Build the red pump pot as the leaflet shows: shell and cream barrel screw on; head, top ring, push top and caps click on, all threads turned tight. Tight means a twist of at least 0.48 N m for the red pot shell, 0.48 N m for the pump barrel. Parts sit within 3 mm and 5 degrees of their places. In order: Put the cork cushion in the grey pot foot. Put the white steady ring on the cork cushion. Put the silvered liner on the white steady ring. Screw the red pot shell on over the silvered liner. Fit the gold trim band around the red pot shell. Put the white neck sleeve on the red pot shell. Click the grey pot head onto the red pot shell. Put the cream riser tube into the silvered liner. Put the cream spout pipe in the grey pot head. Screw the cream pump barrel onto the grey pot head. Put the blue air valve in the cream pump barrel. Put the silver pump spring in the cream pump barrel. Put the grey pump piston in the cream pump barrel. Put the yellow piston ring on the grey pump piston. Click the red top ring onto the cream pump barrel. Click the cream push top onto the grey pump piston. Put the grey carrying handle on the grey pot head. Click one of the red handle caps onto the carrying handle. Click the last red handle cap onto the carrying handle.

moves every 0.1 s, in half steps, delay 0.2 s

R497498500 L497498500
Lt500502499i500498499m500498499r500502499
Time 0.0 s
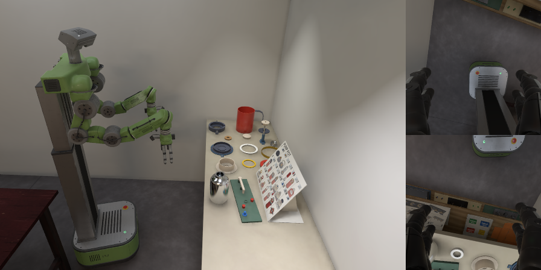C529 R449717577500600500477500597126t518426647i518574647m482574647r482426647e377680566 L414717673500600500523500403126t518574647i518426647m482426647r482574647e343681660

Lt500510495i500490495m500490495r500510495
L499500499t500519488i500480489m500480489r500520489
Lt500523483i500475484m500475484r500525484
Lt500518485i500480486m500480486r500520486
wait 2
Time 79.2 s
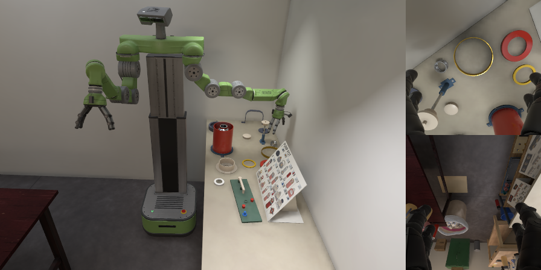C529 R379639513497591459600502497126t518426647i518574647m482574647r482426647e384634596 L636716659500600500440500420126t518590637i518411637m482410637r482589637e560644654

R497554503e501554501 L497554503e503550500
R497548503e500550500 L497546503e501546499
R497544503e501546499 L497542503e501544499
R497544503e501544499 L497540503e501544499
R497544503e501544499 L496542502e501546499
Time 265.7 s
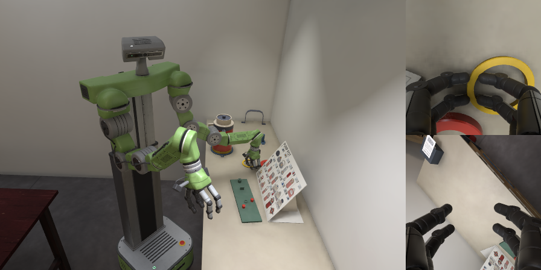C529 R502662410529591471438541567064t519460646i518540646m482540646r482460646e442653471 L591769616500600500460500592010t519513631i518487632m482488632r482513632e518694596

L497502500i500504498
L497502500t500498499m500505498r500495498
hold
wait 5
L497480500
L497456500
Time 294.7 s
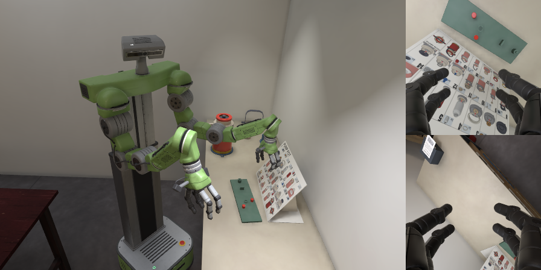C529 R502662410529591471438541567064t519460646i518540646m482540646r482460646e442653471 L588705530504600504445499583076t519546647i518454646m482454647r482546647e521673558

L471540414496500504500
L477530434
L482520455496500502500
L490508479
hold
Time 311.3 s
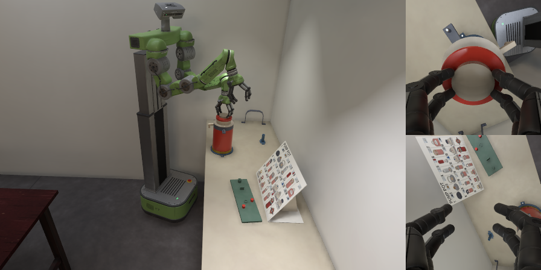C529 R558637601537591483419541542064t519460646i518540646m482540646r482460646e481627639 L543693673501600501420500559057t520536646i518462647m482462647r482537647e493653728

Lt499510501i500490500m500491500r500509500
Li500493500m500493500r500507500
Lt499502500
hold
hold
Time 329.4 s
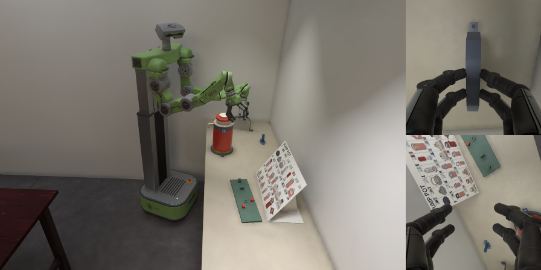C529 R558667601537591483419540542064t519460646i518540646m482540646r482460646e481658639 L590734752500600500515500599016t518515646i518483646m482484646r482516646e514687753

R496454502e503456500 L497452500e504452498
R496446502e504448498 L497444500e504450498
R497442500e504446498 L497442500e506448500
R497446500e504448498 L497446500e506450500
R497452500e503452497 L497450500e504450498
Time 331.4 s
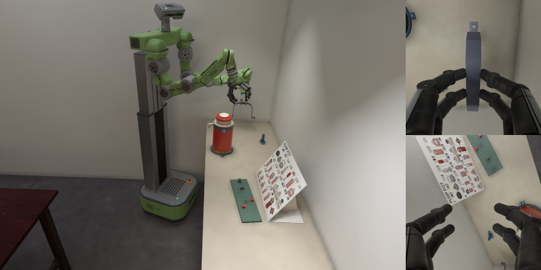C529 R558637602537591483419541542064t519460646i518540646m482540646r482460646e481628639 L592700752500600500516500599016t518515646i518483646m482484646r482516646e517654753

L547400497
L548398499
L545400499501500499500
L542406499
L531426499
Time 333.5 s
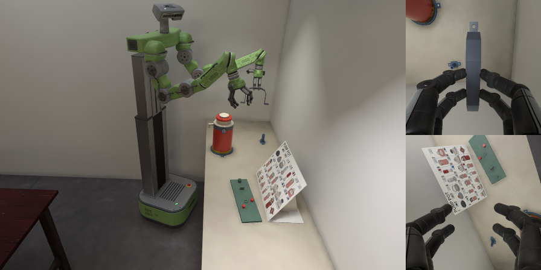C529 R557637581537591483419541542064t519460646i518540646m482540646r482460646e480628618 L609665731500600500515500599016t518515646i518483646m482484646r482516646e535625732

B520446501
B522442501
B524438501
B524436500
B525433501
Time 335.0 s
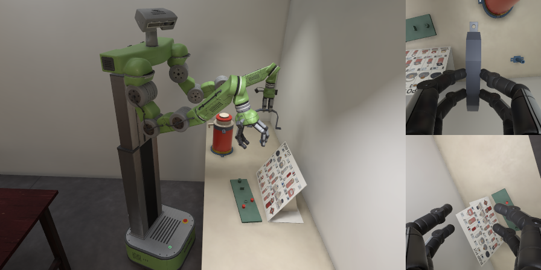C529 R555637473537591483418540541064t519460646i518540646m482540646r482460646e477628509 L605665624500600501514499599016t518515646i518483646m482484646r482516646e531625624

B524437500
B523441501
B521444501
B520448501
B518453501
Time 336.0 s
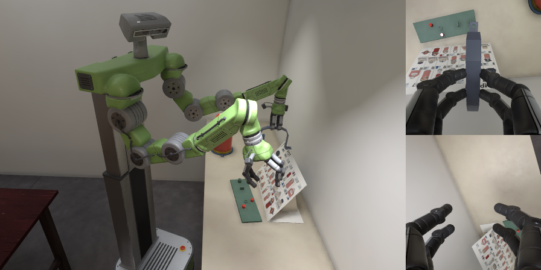C529 R553637416537591483418540541064t519460646i518540646m482540646r482460646e475628453 L603665567500600501514499599016t518515646i518483646m482484646r482516646e529625567

B506484500
B504491500
hold
hold
hold
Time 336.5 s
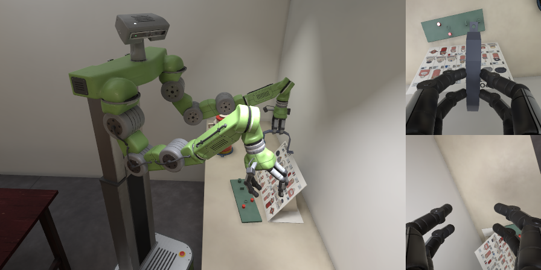C529 R553637408537591483418540541064t519460646i518540646m482540646r482460646e475628445 L603665559500600501514499599016t518515646i518483646m482484646r482516646e529625559

hold
hold
hold
L493496519500508500500
L491498550500516500500
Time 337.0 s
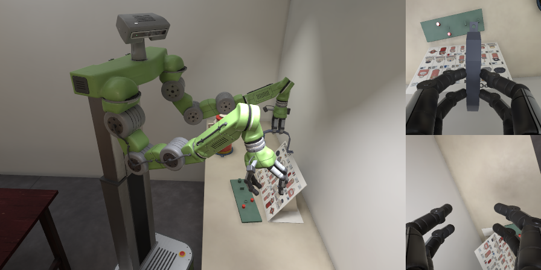C529 R553637409537591483418541541064t519460646i518540646m482540646r482460646e475628445 L603665560500600500514500599016t518515646i518483646m482484646r482516646e529625559

L488498585500524500500
L486498605500530500500
L485498615500534500500
L486496616500536500500
L486496614500536500500e503490552
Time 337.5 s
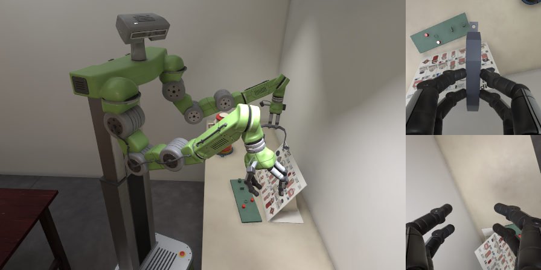C529 R553636409537591483418541541064t519460646i518540646m482540646r482460646e475628445 L601665581500600500536500593016t518515646i518483646m482484646r482516646e527623569

L487496612501536499500e507494554
Re504498498 L486498614503536500500e510498556
L486496614503536500500
L480496614501536499500
L476496612501536499500
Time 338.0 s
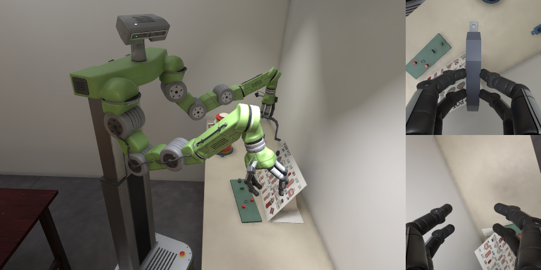C529 R553637409537591483418540541064t519460646i518540646m482540646r482460646e475628445 L599665611499600500564500577016t518515646i518483646m482484646r482516646e529621584

L469496611501536499500
L462496607501536499500
L450496605501536499500
L442496599503536500500
L433496594503536500500
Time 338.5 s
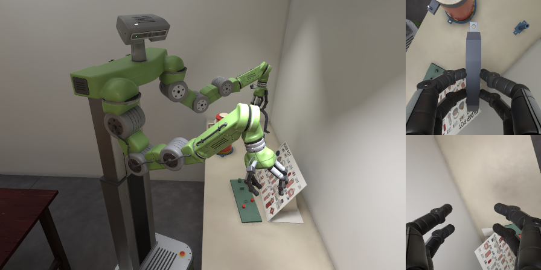C529 R553636409537591483418541541064t519460646i518540646m482540646r482460646e475628445 L591665640500600500586500552016t518515646i518483646m482484646r482516646e526614599

L426498590501536499500
L417502581500534500500
L408506570501534501500
L401512558501534501500
L396516545500534500500
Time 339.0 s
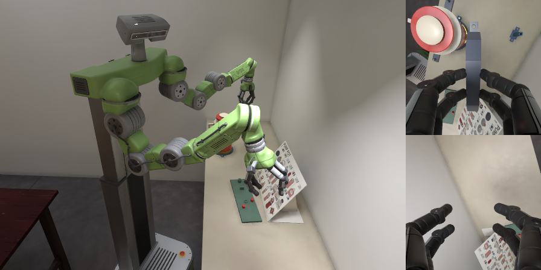C529 R553636409537591483418541541064t519460646i518540646m482540646r482460646e475628445 L572666664500600501598500522016t518515646i518483646m482484646r482516646e516613610

L392520533500532500500
L396522520501528501500
L418520508501522501500
L443514501499514501500
L470508499499506501500
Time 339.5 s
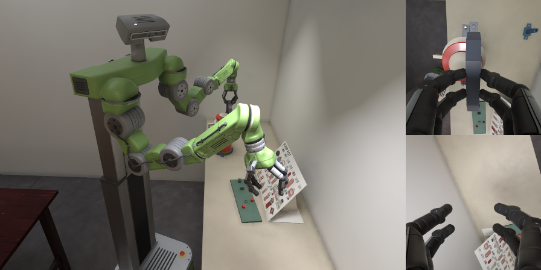C529 R553636409537591483418541541064t519460646i518540646m482540646r482460646e475628445 L547671672501600502600499496016t518515646i518483646m482484646r482516646e501621610

hold
hold
L497498497
hold
hold
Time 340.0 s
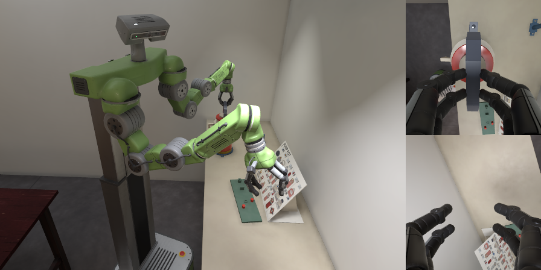C529 R553637409537591483418540541064t519460646i518540646m482540646r482460646e476628445 L544672672500600501600500493016t518515646i518483646m482484646r482516646e499622609

hold
hold
L496512502501502501500
L496526502
L497532500
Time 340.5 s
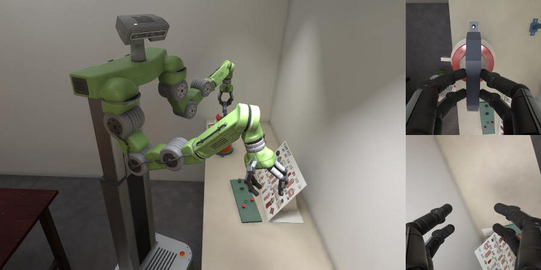C529 R553637409537591483418541541064t519460646i518540646m482540646r482460646e475628445 L543673672500600501600500492016t518515646i518483646m482484646r482516646e499623609

L497528500
L496522499501500499500
L494518497
L496514499
L496514499
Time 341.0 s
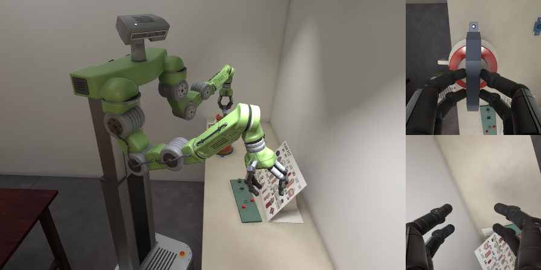C529 R553637409537591483418541541064t519460646i518540646m482540646r482460646e475628445 L543681672500600502600500492016t518515646i518483646m482484646r482516646e499628609

hold
L499502499
hold
hold
Lt500487495i500519492m500518492r500483493
Lt500496498i500507498m500506498r500494498
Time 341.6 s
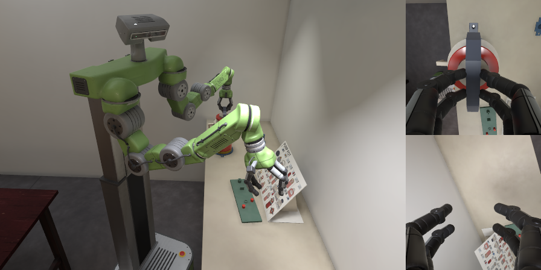C529 R553637409537591483418541541064t519460646i518540646m482540646r482460646e475628445 L543683672500600502600500492017t518516646i518483647m482483646r482517646e499629609

Lt500501500i500499500m500499500r500501500
Lt500501500i500499500m500499500r500501500
Lt500502500i500498500m500498500r500501500
Lt500502500i500498500m500498500r500502500
Lt500506500i500495500m500495500r500506500
Lt500507500i500494500m500494500r500507500
Li500496500r500505500
hold
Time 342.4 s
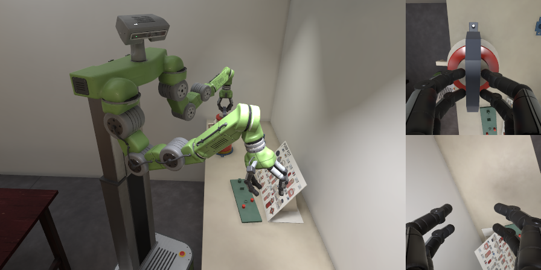C529 R553637409537591483418541541064t519460646i518540646m482540646r482460646e475628445 L543683672500600502600501492026t518521647i518478647m482479646r482521646e499629609

hold
hold
L498476496t500499500i500501500m500501500
Re503498500 L505456489500496500500e507492498
L523452467500488500500
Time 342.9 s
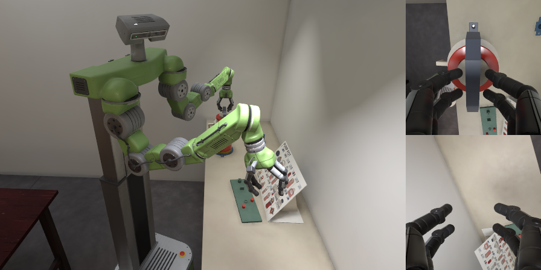C529 R553637409537591483418541541064t519460646i518540646m482540646r482460646e475628445 L543682672500600502600500492033t518525647i518475647m482475646r482524646e499628609

L539466441500480500500
L554476419500472500500
L561488406499468501500
L560492399497466500500
L555494398499466499500
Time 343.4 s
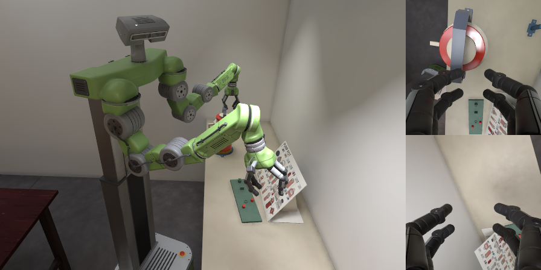C529 R553637409537591483418540541064t519460646i518540646m482540646r482460646e475628445 L555674657499600502599500511032t518524647i518476647m482476646r482524646e503629601

L550494398499466499500
L544496396497466500500
L541498393497466500500
L538500390500466500500
L535502390500464500500
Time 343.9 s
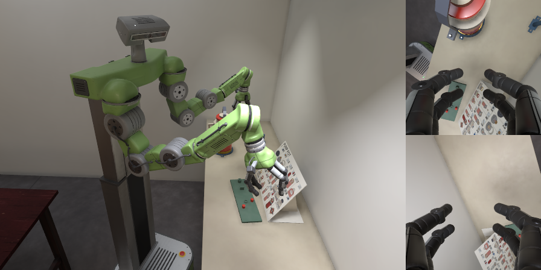C529 R553636409537591483418541541064t519460646i518540646m482540646r482460646e475628445 L568673630499600501591500541032t518524647i518476647m482476646r482524646e507633588

L530508390499464499500
L524520390497464500500
Re501498499 L516530391497466500500e499528455
L506542395497466500500
L496554400499466499500
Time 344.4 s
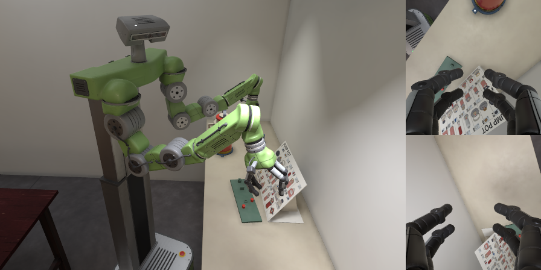C529 R553637409537591483418540541064t519460646i518540646m482540646r482460646e475628445 L576677601499600501573500568032t518524647i518476647m482476646r482524646e507639575

L485566406499468499500e471548458
L479572411499470499500
L478574416499470499500
L477578417499470501500
L477578420499470501500
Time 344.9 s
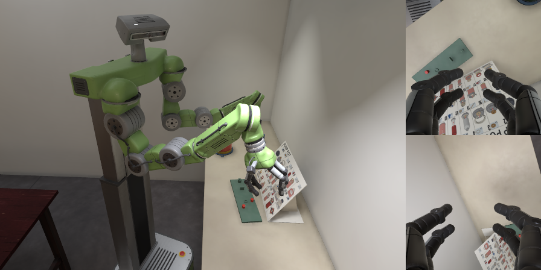C529 R553637409537591483418540541064t519460646i518540646m482540646r482460646e475627445 L573694576500600501551499586032t518524647i518476647m482476646r482524646e500653565

L475578419499470499500
L474578417499470499500
L475576419499470499500e471544478
L475576419499470499500
L475576419499470499500
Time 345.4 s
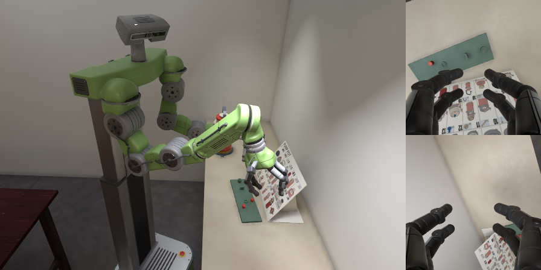C529 R553637409537591483418540541064t519460646i518540646m482540646r482460646e475627445 L567715555499600501526499597032t518524647i518476647m482476646r482524646e492668558

L475576419499470499500
L477578417499472499500
L478576419499472499500
L477576420499470499500
L478574421499470499500
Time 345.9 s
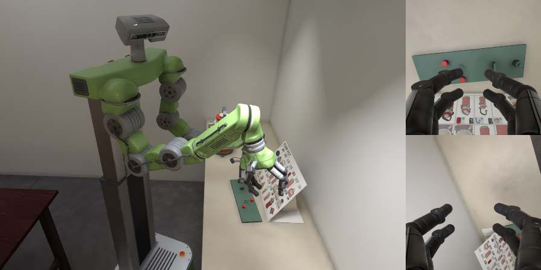C529 R553637409537591483418541541064t519460646i518540646m482540646r482460646e475627445 L561735534499600501500499600032t518524647i518476647m482476646r482524646e487678553

L478570424499472499500
L484552441497480497500
L488536461497486497500
L494518480499492499500
hold
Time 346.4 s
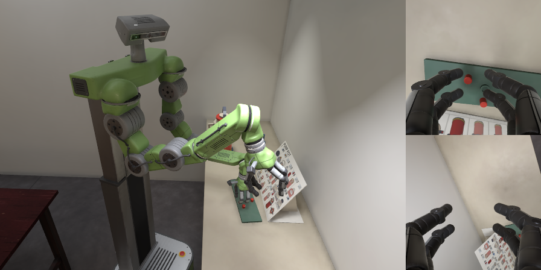C529 R553637408537591483418541541064t519460646i518540646m482540646r482460646e475627445 L556751517500600501479499598032t518524647i518476647m482476646r482524646e486682549

hold
hold
hold
hold
L500500503
hold
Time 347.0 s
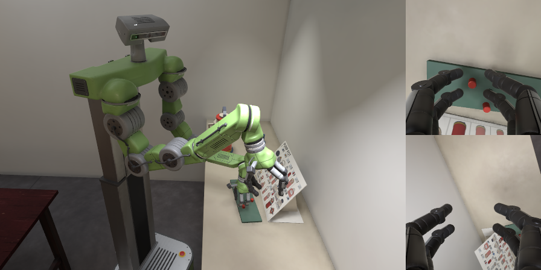C529 R553637408537591483418541541064t519460646i518540646m482540646r482460646e475627445 L556752516500600500478499597032t518524647i518476647m482476646r482524646e486682548

hold
hold
L501514499
L503532497
L501540499499498499500
L500536500
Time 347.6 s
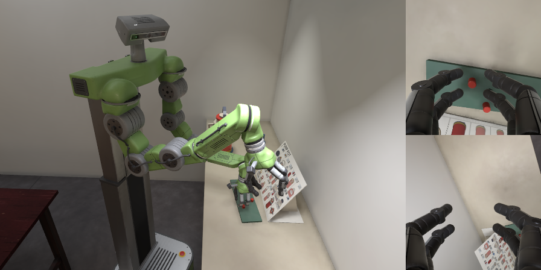C529 R553637409537591483418541541064t519460646i518540646m482540646r482460646e475627445 L557754516500600501478499597032t518524647i518476647m482476646r482524646e488682548

L499520501
L497506500
hold
Lt500497500i500503500m500502500r500498500
Lt500495500i500505500m500504500r500496500
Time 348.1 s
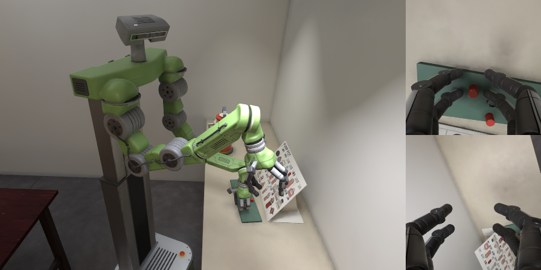C529 R553637408537591483418541541064t519460646i518540646m482540646r482460646e475627445 L557761515500600500477500597032t518524647i518476647m482476646r482524646e488683548

Lt500495500i500505500m500504500
Lt500495500i500505500m500504500r500496500
Lt500495500i500505500m500504500r500496500
Lt500495500i500505500m500504500r500496500
Lt500495500i500505500m500504500r500496500
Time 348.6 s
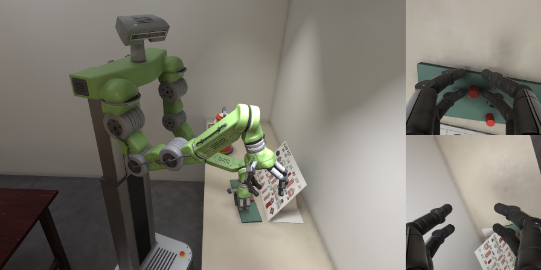C529 R553637408537591483418540541064t519460646i518540646m482540646r482460646e475627445 L557761515500600500477500597020t518518647i518482647m482480646r482520646e488683548

Lt500495500i500505500m500504500r500496500
Lt500495500i500505500m500504500r500496500
Lt500495500i500505500m500505500r500496500
Lt500495500i500506500m500499500r500501500
Lt500495500i500506500m500499500
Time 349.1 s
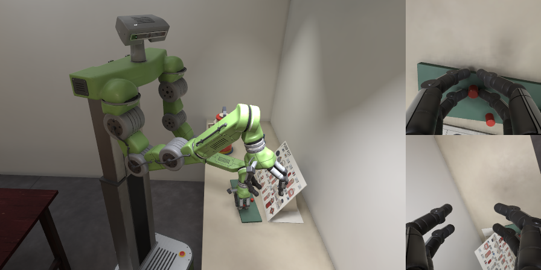C529 R553637408537591483418541541064t519460646i518540646m482540646r482460646e475627445 L557761515500600500477500597005t518510647i518489647m482485647r482516647e488683548

Lt500499500i500502499m500504499r500497499
Lt500497498i500506496m500510497r500491497
Li500505496m500509497
Lt500494496i500509495m500512495r500488496
Lt500498499i500503499m500506498r500494498
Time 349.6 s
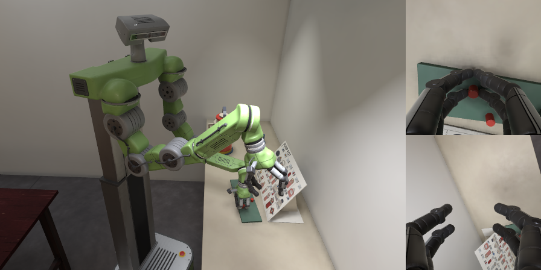C529 R553637408537591483418541541064t519460646i518540646m482540646r482460646e475627445 L557761515500600500477500597000t518506646i518493646m482486647r482516646e488683548

hold
hold
L499478501
L499456504t500498499
L499440510500498500500
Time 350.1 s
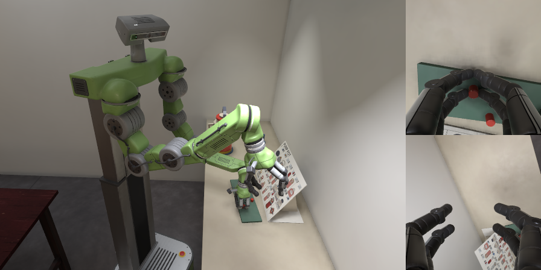C529 R553637408537591483418541541064t519460646i518540646m482540646r482460646e475627445 L557760515500600500477500597000t518507646i518493646m482486647r482516646e488683548

L501436520500494500500
L505436547501488501500
L510438570501482501500
L514438587501476501500
L514438593501472501500
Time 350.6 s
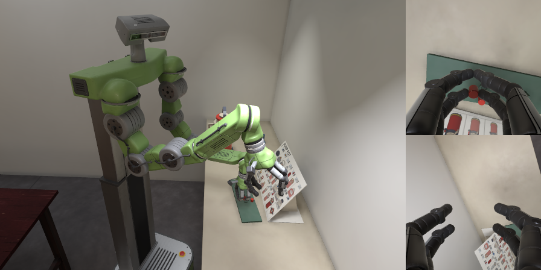C529 R553637408537591483418540541064t519460646i518540646m482540646r482460646e475627445 L558745522500600500471500596000t518507646i518493646m482486647r482516646e485681551

L514438596501472501500
L514440596501474501500
L514440596501474501500
L514438596501472501500
L514438596503472500500
